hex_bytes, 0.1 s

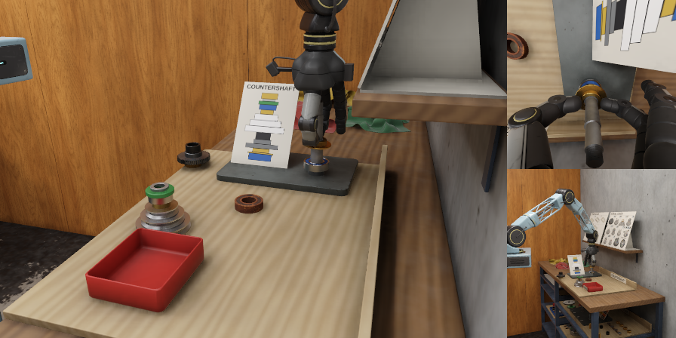R 123 272 853, 1 100 3, 37 -3 93, 29, tips 0 -28 158, 30 95 176, 0 25 161, -30 95 176. Camera 373, -1 37 93, 100 2 0

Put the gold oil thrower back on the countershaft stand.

7FF803824800800800E71800800800800800800800800800800800800
